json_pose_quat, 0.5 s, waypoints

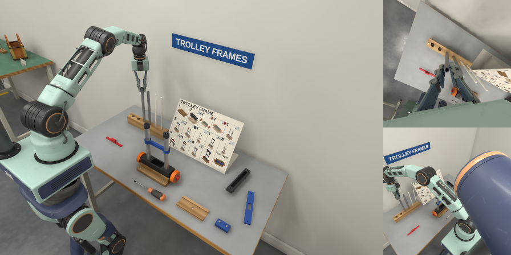R 661 163 306, 0 0 -100, 71 -71 0, 15. Base. Camera -261 -759 974, 69 41 -60, 55 -83 6
{"arm": {"position": [0.661, 0.163, 0.306], "rotation": [0.000, 0.924, 0.382, 0.002], "gripper": 0.015}, "base": [0.000, 0.000, 0.000]}

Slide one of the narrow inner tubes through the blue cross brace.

{"arm": {"position": [0.649, 0.155, 0.415], "rotation": [-0.002, 0.922, 0.387, 0.001], "gripper": 0.007}}
